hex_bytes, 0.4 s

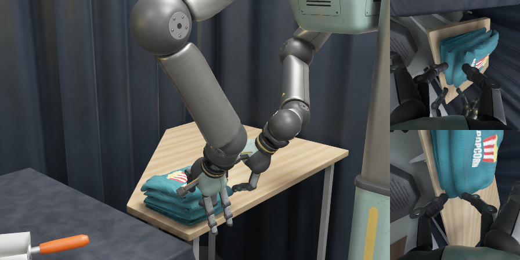R 104 506 1218, -50 78 37, -56 -62 54, 27, tips 0 -23 145, 23 102 129, 0 21 147, -23 101 131. L 12 508 1123, -22 75 63, -57 -62 54, 26, tips 0 23 145, 23 -101 131, 0 -21 147, -23 -102 129. Base. Camera 1353, 0 29 96, 100 -1 0

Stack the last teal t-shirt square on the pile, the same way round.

7A77F1670875800804CBA80080C7FA8008008008008008008008008007C57FC67A8628017E2CA1800800800800800800800800800800800800800800800
